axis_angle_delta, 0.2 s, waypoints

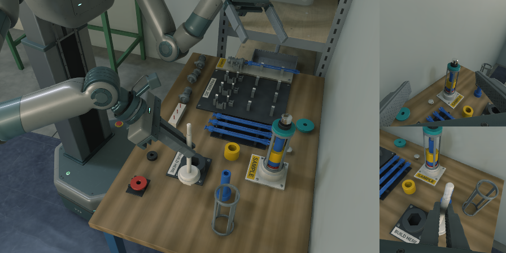R 672 -315 173, 59 35 -73, 51 -86 0, 11. L 703 51 303, 71 -61 -35, -57 -79 23, 128. Camera 939 -780 787, -35 61 -71, 87 50 1

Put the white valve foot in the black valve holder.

right position: 0.0 -0.1 -0.1; rotation: -0.23 0.73 0.64 0.4; gripper: 0.6
left position: 0.0 0.0 0.0; rotation: -0.35 -0.93 0.14 0.1
